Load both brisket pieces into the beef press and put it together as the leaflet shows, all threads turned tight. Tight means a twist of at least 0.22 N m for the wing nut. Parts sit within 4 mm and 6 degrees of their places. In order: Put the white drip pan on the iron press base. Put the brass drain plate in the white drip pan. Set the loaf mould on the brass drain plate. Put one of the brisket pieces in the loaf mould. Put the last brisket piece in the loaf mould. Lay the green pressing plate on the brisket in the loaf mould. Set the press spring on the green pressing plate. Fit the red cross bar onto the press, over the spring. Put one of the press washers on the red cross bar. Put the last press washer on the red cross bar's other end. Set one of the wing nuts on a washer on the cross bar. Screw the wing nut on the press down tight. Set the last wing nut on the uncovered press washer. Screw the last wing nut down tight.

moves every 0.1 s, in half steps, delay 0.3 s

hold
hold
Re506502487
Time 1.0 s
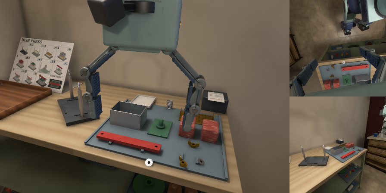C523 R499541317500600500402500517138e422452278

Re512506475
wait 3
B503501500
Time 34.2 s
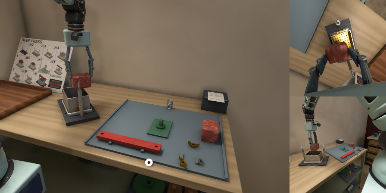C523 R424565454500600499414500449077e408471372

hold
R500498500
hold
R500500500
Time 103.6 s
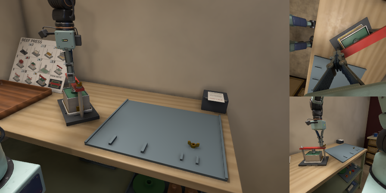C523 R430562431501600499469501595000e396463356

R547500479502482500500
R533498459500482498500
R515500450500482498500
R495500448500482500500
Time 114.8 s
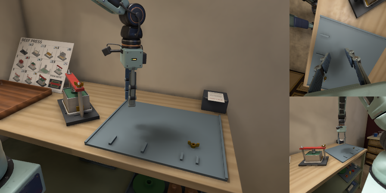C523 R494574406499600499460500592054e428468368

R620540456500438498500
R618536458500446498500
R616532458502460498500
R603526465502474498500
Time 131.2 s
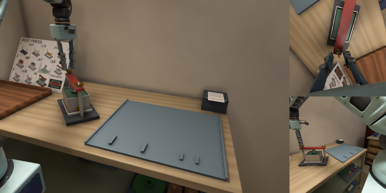C523 R409562471500600500449500414034e407482384

hold
hold
R500498500500500500466
hold
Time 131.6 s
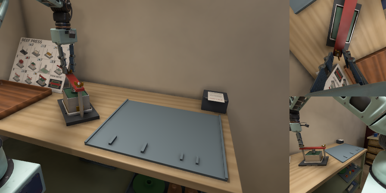C523 R409565471500600500449500414034e407482384

hold
hold
hold
R500500500
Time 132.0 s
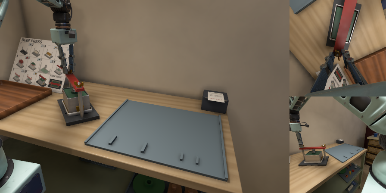C523 R409565471500600500449500414018e407482384

R500500500500508500500
R500500500500544500500
R500500500500582500500
R500500500500600500500e478506500
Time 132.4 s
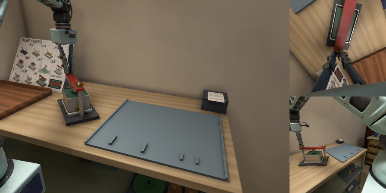C523 R409565471500600500447500415017e407482384

R500500500502604500500
R500500500502602500500
R500500500500604500500
R500500500500604500500
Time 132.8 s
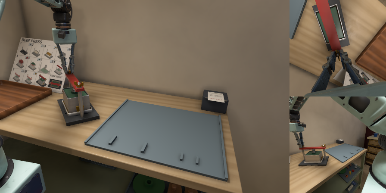C523 R409565471500600500405500467017e403483384

R500500500500602500500
R500500500502604500500e476510500
R500500500502600500500
R500500500500576500500
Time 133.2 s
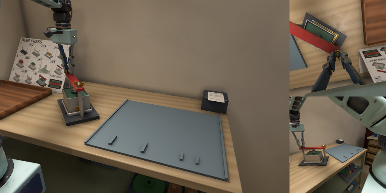C523 R409565471500600500410500543017e400485385

R500500500500552500500
R500500500500538500500
R500500498500536500500
R500500500500536500500
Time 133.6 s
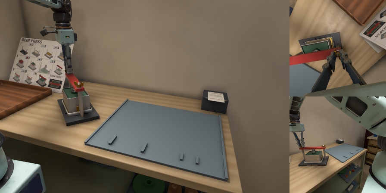C523 R409565471500600500449500586016e396486385

R500500500500536500500
R500500500500538500500
R500500500500538500500
R500500500500528500500
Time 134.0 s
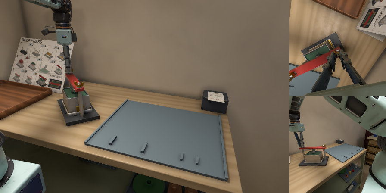C523 R409565471500600500473500596016e395487385

R500500500500498500500
R500500500500488500500
hold
hold
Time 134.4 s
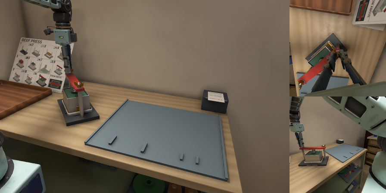C523 R409565471500600500488500599016e395487385

hold
R500500500500500500522
hold
hold
hold
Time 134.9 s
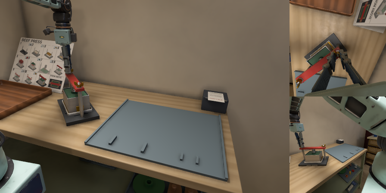C523 R409565471500600500485500599019e395487385

hold
hold
hold
hold
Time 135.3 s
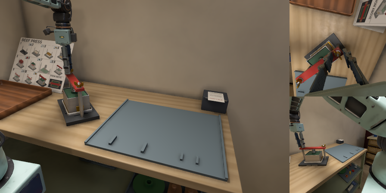C523 R409565471500600500485500599038e395487385

R500482500
R500460498
R501436486
R503418473500500500532
R503416461
R503424453
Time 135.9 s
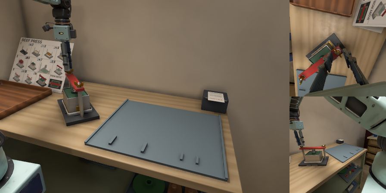C523 R409557470500600500485500599038e396485383

R502448455
R500472467
R499490484
hold
